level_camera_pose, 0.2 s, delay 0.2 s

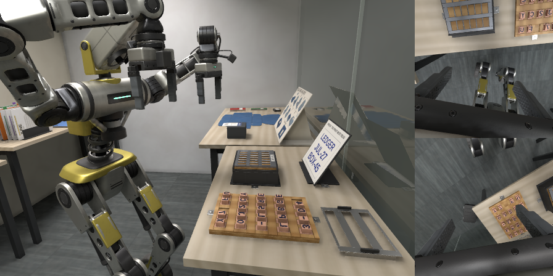R -128 74 604, 0 100 0, 50 0 86, 110. L 5 109 880, 0 100 0, -50 0 -87, 110. Base. Camera 1183, -2 28 96, 100 5 0
R468518401500600500550500586110 L501527470500600500450500413110 B500500500

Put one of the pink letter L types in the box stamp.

B531502603
